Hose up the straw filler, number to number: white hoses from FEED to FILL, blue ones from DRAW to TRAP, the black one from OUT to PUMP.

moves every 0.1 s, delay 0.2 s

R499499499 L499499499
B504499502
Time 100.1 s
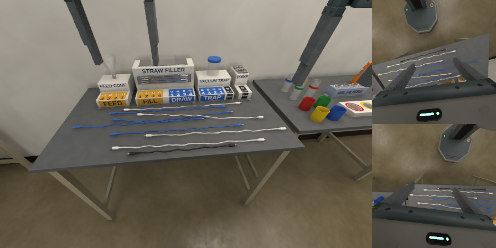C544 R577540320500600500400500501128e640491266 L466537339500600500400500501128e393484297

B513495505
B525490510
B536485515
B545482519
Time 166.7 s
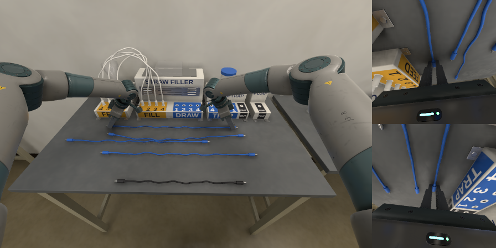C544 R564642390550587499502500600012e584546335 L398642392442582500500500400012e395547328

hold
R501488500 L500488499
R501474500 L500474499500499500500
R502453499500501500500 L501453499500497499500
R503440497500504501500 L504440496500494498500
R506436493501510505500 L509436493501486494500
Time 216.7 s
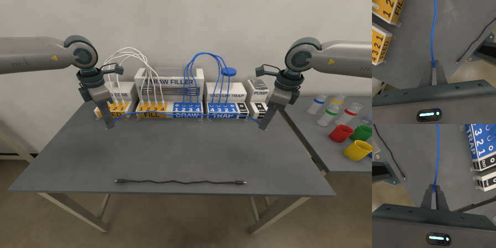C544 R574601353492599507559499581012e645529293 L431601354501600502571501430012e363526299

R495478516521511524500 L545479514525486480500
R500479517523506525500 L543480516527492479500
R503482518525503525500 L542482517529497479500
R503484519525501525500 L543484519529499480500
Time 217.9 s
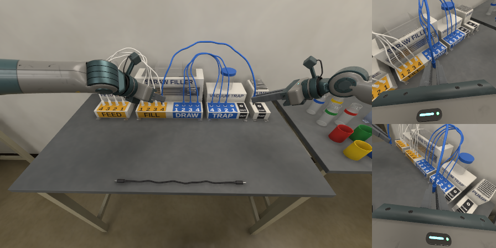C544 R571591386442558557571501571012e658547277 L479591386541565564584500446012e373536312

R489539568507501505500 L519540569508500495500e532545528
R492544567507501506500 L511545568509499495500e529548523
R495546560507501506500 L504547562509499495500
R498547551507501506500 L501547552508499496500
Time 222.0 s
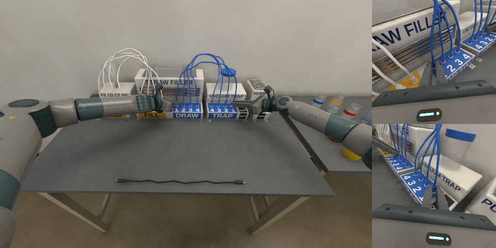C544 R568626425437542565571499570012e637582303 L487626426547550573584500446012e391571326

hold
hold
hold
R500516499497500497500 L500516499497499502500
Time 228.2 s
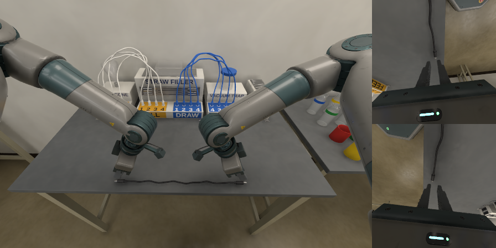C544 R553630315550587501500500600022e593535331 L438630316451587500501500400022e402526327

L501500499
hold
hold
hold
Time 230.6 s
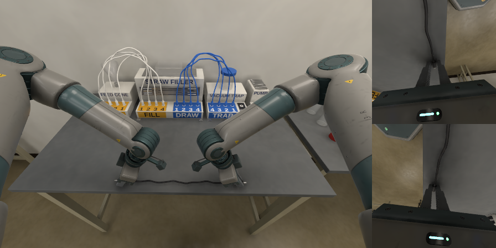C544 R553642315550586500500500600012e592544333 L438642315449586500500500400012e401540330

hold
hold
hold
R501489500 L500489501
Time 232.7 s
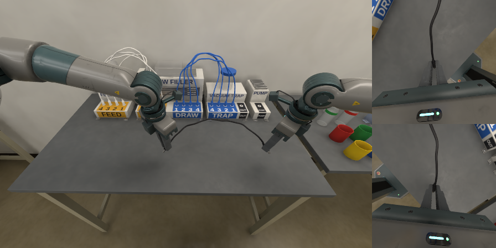C544 R580616340486598516575500566011e658542275 L488616341514598516574500433012e398528326

R534491540522502517500 L565492539522499481500e528524516
R532491539522501516500 L567493538522500481500e531530517
R528493538521500515500 L569494537520501483500e537535518
R526494538519500514500 L571495537518500485500e544536518
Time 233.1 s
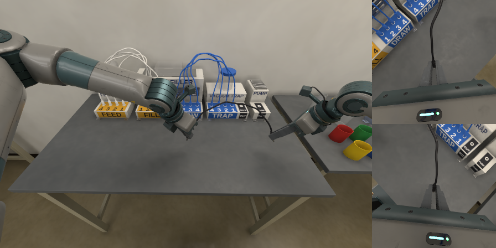C544 R591613353468586539578501562011e665550258 L509613354532587539578500437012e407534332

R525495538515501511500 L572496537515500488500e550535517
R524496538512501508500 L573497538512500490500e557529514
R523496540508501505500 L572497539509501493500e559522511
R521498541505500503500 L571499540e565515507
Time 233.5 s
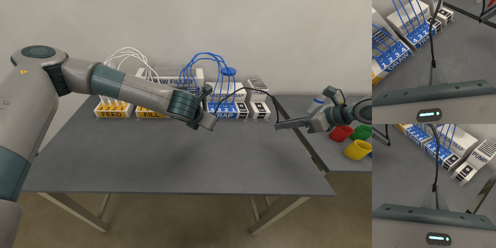C544 R600611366456571555578500562011e666553253 L533611367544572554577500437012e423544337

R519498544e491498533 L570499542504500498500e568512504
R516500546e489498539 L569501545e570511500
R510501550502501501500e486499544 L566502549503500498500e569514497
R503504553503501502500e482503548 L561505553504500497500e567519494
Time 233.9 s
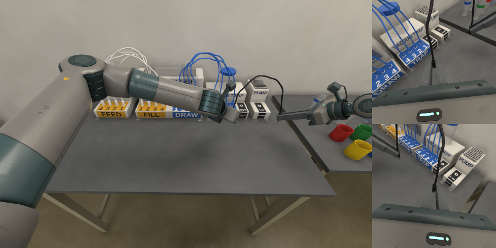C544 R607611380453566559578500563011e664552262 L557611381548566558577499437012e444547339

R496507560505501503500 L551508559506500496500e560525492
R492509566507500504500 L539510565508500495500
R491512568509500505500 L524512568509500494500
R493514565509501506500 L512514565509500493500
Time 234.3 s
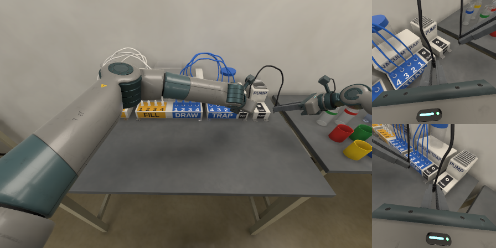C544 R608613399451562561578501563011e657555278 L576613399550563560577499437012e464554337

R496514553508501506500 L504515553509500494500
R498513538507501505500 L500514539508500495500
R499509521505501503500 L498510521
R499504508 L498505509
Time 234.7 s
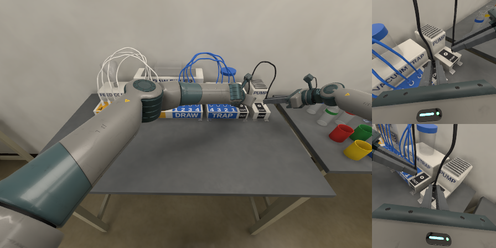C544 R606618419447553566578500563011e648566292 L581618419554554565577499437012e473565333

hold
hold
L498499498
hold
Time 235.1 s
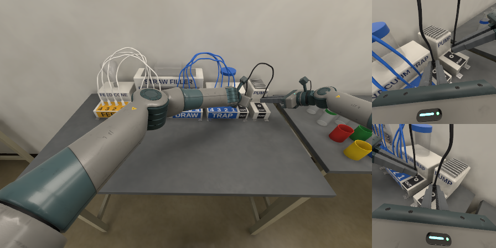C544 R606620423446550568578500562012e646568293 L581620424555550567577500437012e474567333

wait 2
R498498498 L497498497
hold
L497498497
R498498499
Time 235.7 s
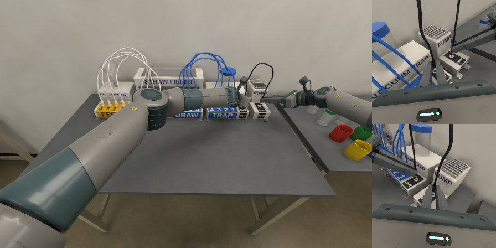C544 R606620423446550568578500562012e646568293 L581620424555550567577500437012e474567333

hold
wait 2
R499501499 L497502498500500499500
R500505500 L497505499e504504498
R500509500499500499500 L497509499e505505497
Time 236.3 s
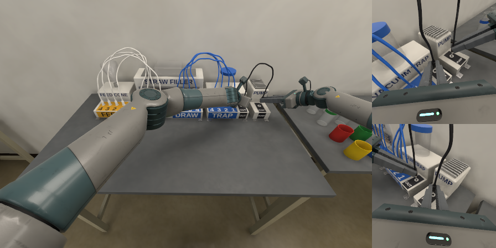C544 R606620423446550568578500562012e646568293 L581620424555550567577500437012e473567333

R499512500 L498511499
R499512499 L499512498
R498512498499500499500 L499513497500500501500
R499512498 L498513497499500501500
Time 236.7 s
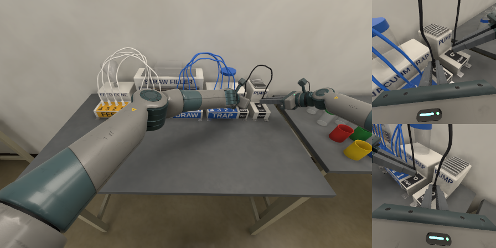C544 R606624424447551567578500562012e645570294 L580623424555550567577500437012e474569333

R499513498499500499500 L498513498
R499513499498500499500 L498513498
L498512498498500502500
R499511499
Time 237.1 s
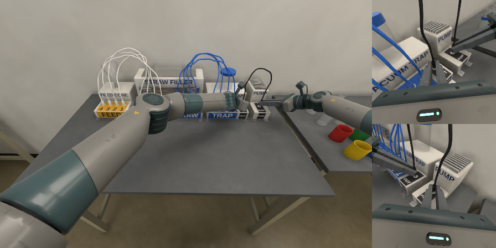C544 R607626425447550568579499562012e645572296 L581626425555549567577500436012e476572333

hold
hold
hold
R499516498497499498500 L498516498497500502500
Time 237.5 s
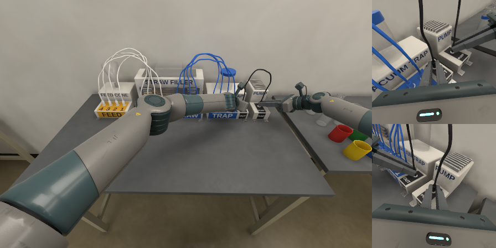C544 R607626425447551568579500562012e645573297 L581626425555550567577500436012e476572333

R499522498496499497500 L498523498496500503500
R499530498494499496500 L498530498495500504500
R499535498493500495500 L498536498494500505500
R499536499 L498536498
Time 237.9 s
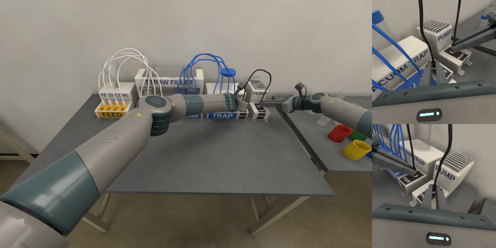C543 R607627426447551568579499562012e645574298 L582627426556549567577500436012e478573334

R499534499 L498530498
R499522498495498498500 L498520498495499503500
R499512498496498499500 L498510498497499502500
R499504498498498501500 L498502498499499501500
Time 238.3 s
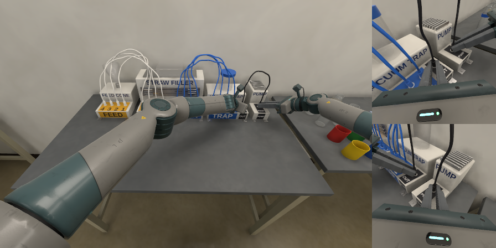C543 R608628427448552568579498561012e644574300 L582629427556550566577500436012e480574334

R499497498499499501500 L499495498500499500500
R499495498500500500500 L499493498
L499493498500500499500
hold
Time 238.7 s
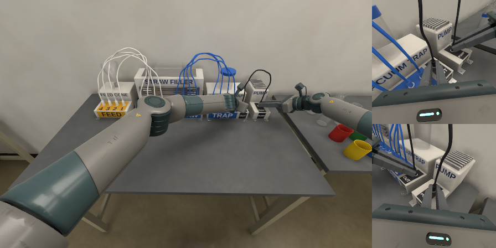C544 R606627424446551567578500562012e645573295 L581628424555551567577500436012e475572332

hold
hold
hold
R498497497 L498497497500500500500
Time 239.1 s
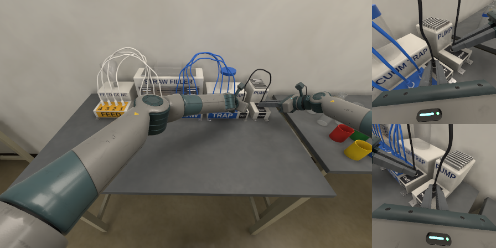C544 R606627423447552567578500562012e645572294 L580628423555551566577500436012e474572332

hold
hold
R498497497500500500500
R498497498500500500510 L498497497501500499510
hold
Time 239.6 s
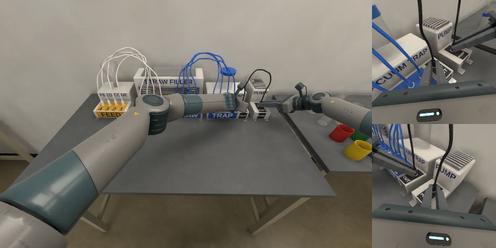C544 R606628423447551567578500562012e645572294 L580628423555551566577500436012e474571332

R499498497
hold
R501498497 L497499496
R504491490 L493491489501500500500
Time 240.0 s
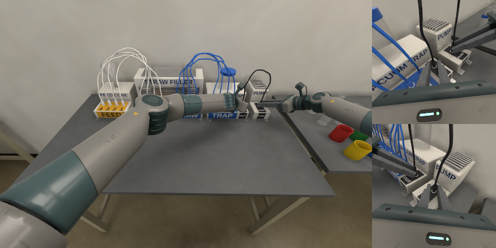C544 R606627423447551567578500562022e645572295 L580627424555550567577500436022e474572332

R507482480 L487481480
R505471467 L483471468
R500464457 L480464459
R492460450 L479459451e458478511
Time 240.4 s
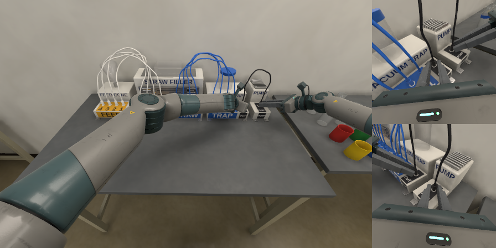C544 R608624420447551568579500562022e649569289 L578624420555550567577500437022e466570335

R486458447500499501500 L478458447e460475509
R482457445 L477457445e464472507
R479458446 L477459446e468473505
R479460449e516479461 L478461449e472474504
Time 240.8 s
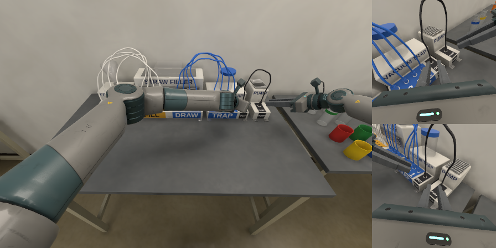C544 R606611404447551568579500562022e659559274 L572611405555550567577500437022e451562338

R480466455 L480466454
R483472464 L484472463
R487481474 L488481474
R492489485 L493490485
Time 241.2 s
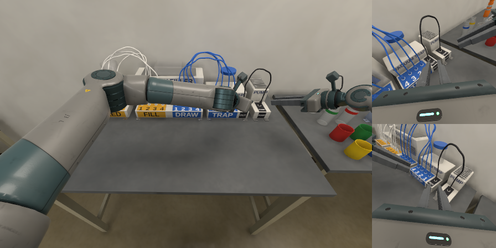C544 R600598389447551568579500562022e664553262 L565598389555549567577500436022e443554339

hold
hold
hold
hold
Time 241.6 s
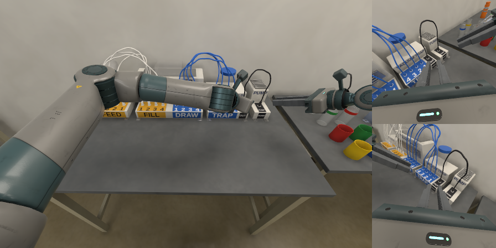C544 R598595384446551567578500562022e665553259 L563595384555550567577500436022e441553339

L499498498
hold
hold
hold
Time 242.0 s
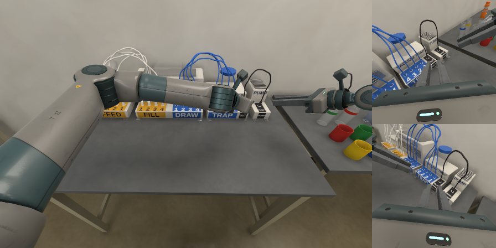C544 R598595384446551567578500562022e665553259 L563595384555550567577500436022e441553339

hold
L499499499
hold
hold
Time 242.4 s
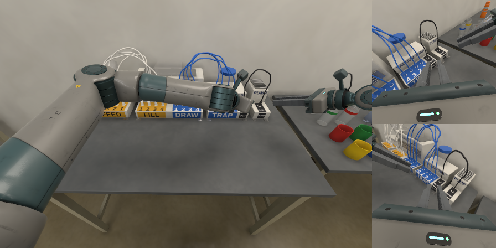C544 R598595384446551567578500562022e665553259 L563595384555550567577500436022e441553339

done
